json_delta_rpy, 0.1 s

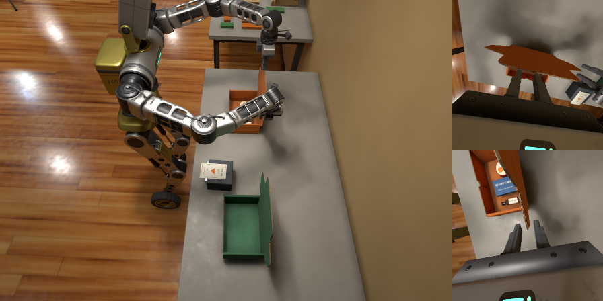R 564 -115 204, -2 36 -93, 100 3 -1, 25. L 556 89 322, 0 0 -100, 3 -100 0, 25. Base. Camera 402 -887 1117, 0 54 -84, 100 3 1

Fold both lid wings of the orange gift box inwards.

{"right": {"position": {"x": 0.3, "y": 0.3, "z": -1.7}}}
